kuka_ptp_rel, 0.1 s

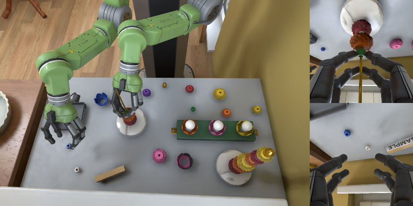R joints 35 -22 38 94 161 88 54, 478 -438 125, 55 -24 -80, 40 92 0, 56, tips 18 -36 147, 18 36 147, -18 36 146, -18 -36 146. L joints -61 -5 36 77 5 -89 -31, 420 -229 136, 56 -29 -78, 46 89 0, 16, tips 18 15 146, 18 -17 147, -18 -7 144, -18 7 144. Torso joints 738. Base. Camera 697 -135 753, -43 2 -90, 16 99 -5

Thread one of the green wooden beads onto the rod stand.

R: GRIP(56.4)
L: PTP_REL {A1 -0.08, A2 0.12, A3 0.02, A4 -0.15, A5 -0.12, A6 -0.26, A7 0.50}
L: GRIP(17.8)
L: SET_thumb({thumb_x 0.0, thumb_y 1.8, thumb_z 0.2})
L: SET_index({index_x 0.0, index_y -1.4, index_z 0.3})
L: SET_middle({middle_x 0.0, middle_y -1.7, middle_z 0.2})
L: SET_ring({ring_x 0.0, ring_y 1.6, ring_z 0.2})
